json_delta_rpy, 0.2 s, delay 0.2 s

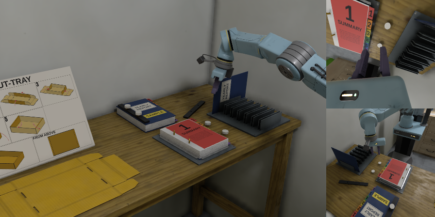R 778 6 971, 11 18 -98, 51 -86 -9, 28. Base. Camera -179 1120 1531, 68 -60 -41, -65 -76 3

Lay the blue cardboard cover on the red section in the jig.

{"arm": {"position": {"x": 15.4, "y": -27.5, "z": 14.8}, "rotation": {"roll": -5.8, "pitch": -5.1, "yaw": 10.5}, "grip": 0.37}}
